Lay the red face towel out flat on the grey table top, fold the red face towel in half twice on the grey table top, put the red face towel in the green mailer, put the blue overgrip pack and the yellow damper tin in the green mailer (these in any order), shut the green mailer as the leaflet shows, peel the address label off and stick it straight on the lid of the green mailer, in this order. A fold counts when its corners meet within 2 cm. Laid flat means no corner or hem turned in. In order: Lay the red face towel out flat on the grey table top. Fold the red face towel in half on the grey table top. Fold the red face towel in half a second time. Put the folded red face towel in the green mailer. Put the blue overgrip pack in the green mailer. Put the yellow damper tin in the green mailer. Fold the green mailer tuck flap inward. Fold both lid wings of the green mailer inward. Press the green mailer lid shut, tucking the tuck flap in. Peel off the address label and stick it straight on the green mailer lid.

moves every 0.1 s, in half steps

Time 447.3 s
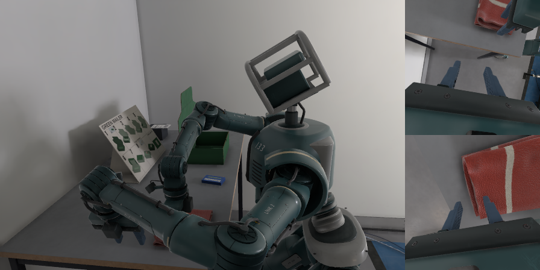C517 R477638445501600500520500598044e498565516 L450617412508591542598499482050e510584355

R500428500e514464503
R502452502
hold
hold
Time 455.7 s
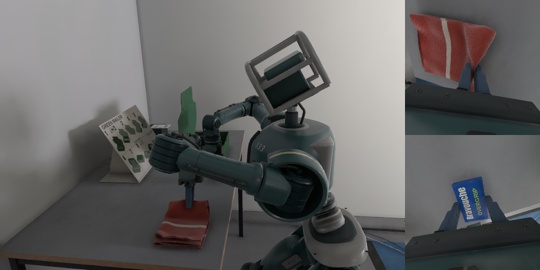C517 R505637555500600500532500595053e556581610 L481636484493597475523526594009e477566427

R490456500500464500500e497478497 L492428473519494496500
R485460501500456500500 L491424467520494494500
R484464498500452500500 L490418463520494494500e521474419
R484466500502450500500 L488416460517494496500e526476422
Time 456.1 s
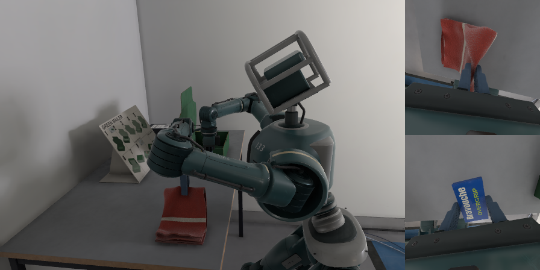C517 R502629555500600500499500600053e555577609 L479619477498599489520511597009e480561409

R485466501502448500500 L483420459517496496500e527484426
R485464501500448500500 L477428456515496495500
R484464498500448500500 L464438449511496496500
R484466500502448500500 L451448446506498499500
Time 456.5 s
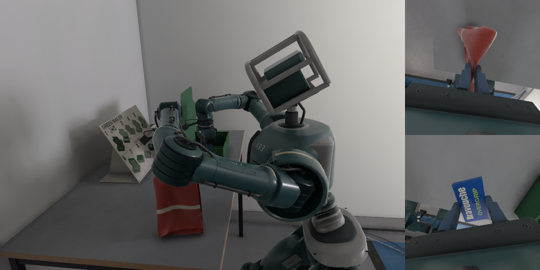C517 R499622555500600500465500594053e552574608 L474605468500600499518501598009e485559394

R484466500502448500500 L438458441
R485466501500450500500 L432464437
R486466499500450500500 L431466435500500500500
R485468501502452500500 L429466435e511500480
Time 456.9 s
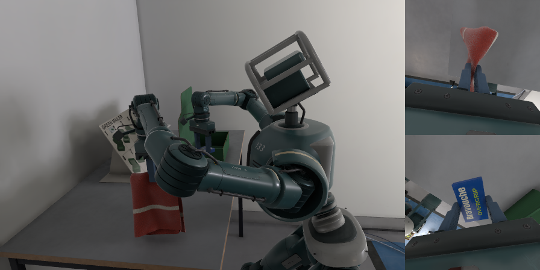C517 R495614555500600500433501574053e549572607 L460597454501600500517500598009e488560387

R490480500500470500500 L429466435e509496488
L436468440e510490492
L461480464e507490497
L486492489
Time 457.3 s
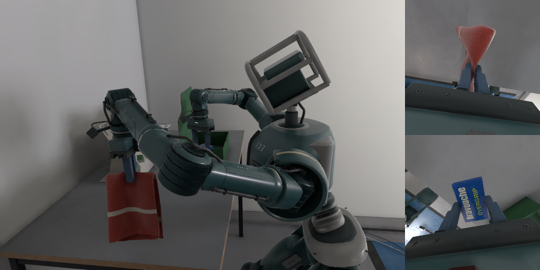C517 R494612555501600500423501564053e548571606 L447590442501600500517500598009e489559385

L498500500
hold
hold
hold
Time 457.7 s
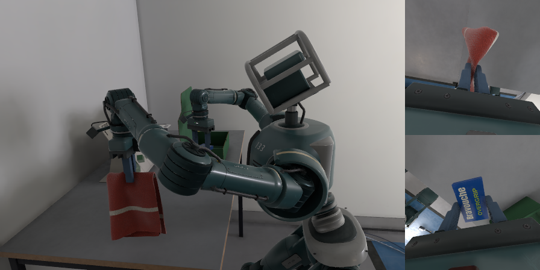C517 R494612555501600500423501564053e548571606 L447590442500600499517501598009e489559385

hold
R500500500500498500500
hold
hold
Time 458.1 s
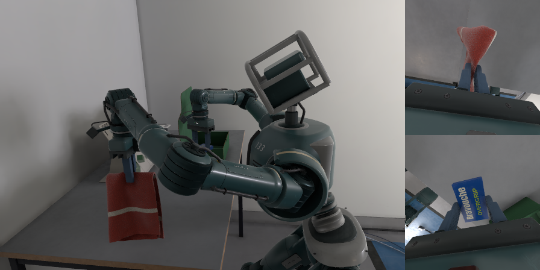C517 R494612555501600500423501564053e548571606 L447590442500600499517501598009e489559385

hold
hold
B500498500
B499495500
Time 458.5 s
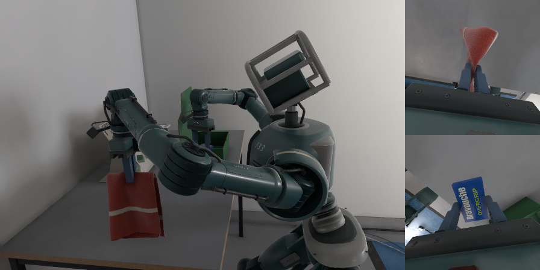C517 R494612555501600500423501564053e548571607 L447590443500600499517501598009e489559386

B498493500
L502500502502500500500 B498491500
L500500500 B498488500
B498486500
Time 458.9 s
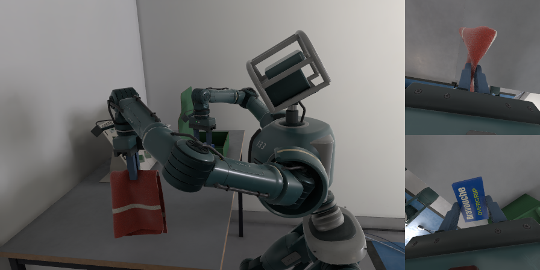C517 R496612560501600500423501564053e549571610 L449590447500600500518500598009e491559389

B497484500
B497482500
B496479500
B496477500
